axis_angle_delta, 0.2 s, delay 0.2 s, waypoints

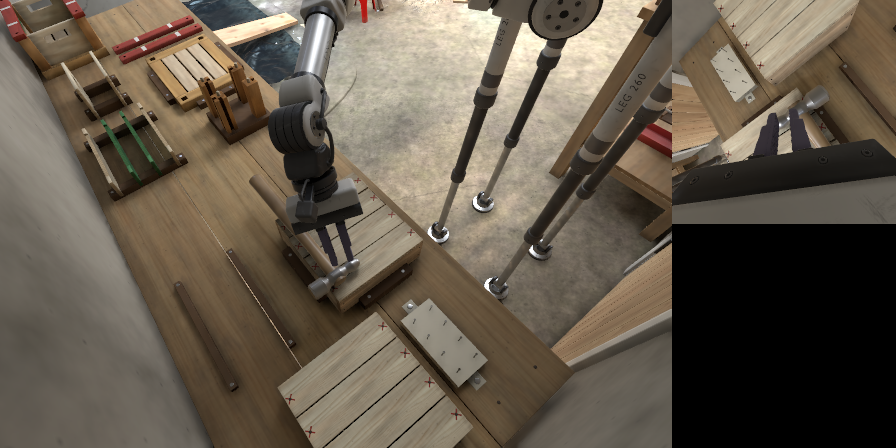R 781 70 126, 9 50 -86, 91 -38 -13, 16. Base. Camera 932 329 686, -27 -47 -84, -81 59 -7

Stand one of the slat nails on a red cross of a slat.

position: -1.2 3.4 0.0; rotation: -0.38 0.39 -0.84 18.0
base: 0.0 0.0 0.0
